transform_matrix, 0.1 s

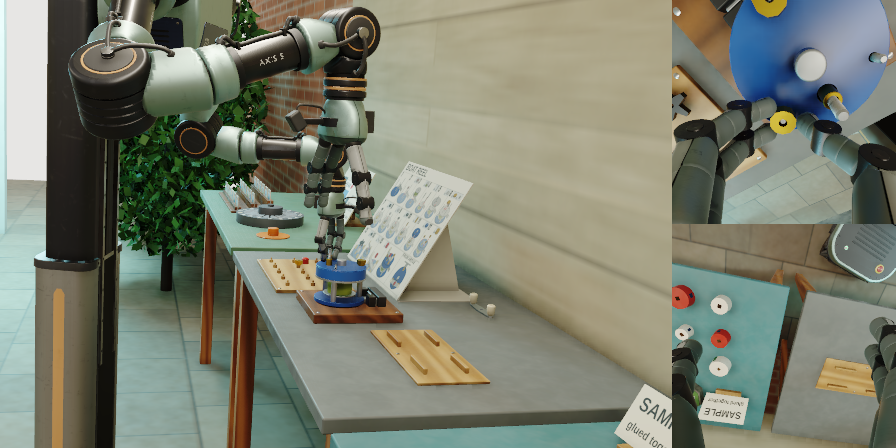R 384 -370 349, 3 0 -100, -50 87 -1, 126, tips 0 -75 146, 12 74 147, -12 74 147. L 349 334 126, -1 0 -100, -38 -93 0, 15, tips 0 18 145, 12 -14 147, -12 -13 147. Base. Camera 407 -1477 519, -2 98 -18, 100 4 7
right matrix: -0.865 -0.501 0.026 0.384 -0.501 0.865 0.002 -0.370 -0.023 -0.011 -1.000 0.349; gripper: 0.126; thumb: 0.000 -0.075 0.146; index: 0.012 0.074 0.147; middle: -0.012 0.074 0.147
left matrix: 0.926 -0.378 -0.006 0.349 -0.378 -0.926 0.003 0.334 -0.007 0.000 -1.000 0.126; gripper: 0.015; thumb: 0.000 0.018 0.145; index: 0.012 -0.014 0.147; middle: -0.012 -0.013 0.147
base: 0.000 0.000 0.000

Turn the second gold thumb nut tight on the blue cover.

right matrix: -0.865 -0.501 0.026 0.383 -0.501 0.865 0.002 -0.370 -0.024 -0.011 -1.000 0.349
left matrix: 0.682 -0.732 0.001 0.348 -0.732 -0.682 -0.001 0.334 0.001 0.000 -1.000 0.126; gripper: 0.013; thumb: 0.000 0.016 0.144; index: 0.012 -0.012 0.146; middle: -0.012 -0.012 0.146
